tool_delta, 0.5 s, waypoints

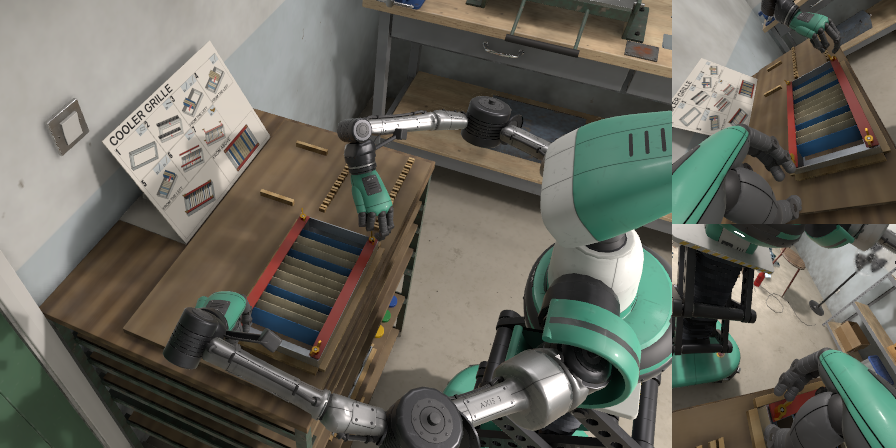R 101 988 860, -1 100 0, 40 0 -92, 32, tips 15 23 125, 23 68 125, 6 71 125, -10 40 66, -22 39 60. L -155 877 513, 2 100 5, -9 5 -99, 22, tips 15 -28 124, 24 -66 125, 6 -65 125, -10 -40 66, -22 -39 59. Base. Camera 1080, 1 75 66, 100 -1 0

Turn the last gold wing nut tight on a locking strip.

R486507517500501487487t500506500i500496501m500489500r500500500l500500500 L500500500t500501500i500499500m500501500r500500500l500500500 B500500500
